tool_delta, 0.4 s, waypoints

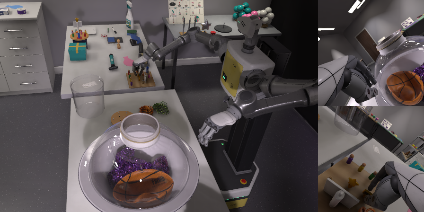R -104 1165 1866, -4 100 -1, -98 -4 -21, 5, tips 16 35 134, 17 65 135, 7 47 80, -10 43 71. L 225 806 811, -35 91 -23, 76 42 49, 8, tips 17 -38 134, 25 -62 136, 7 -63 135, -12 -64 131. Base. Camera 1204, 3 62 78, 100 -5 0

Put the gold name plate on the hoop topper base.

R500500501500500500495t501504500i500497500m500500499r500500500 L500500500500500500501t500500500i500499500m500500500r500500500
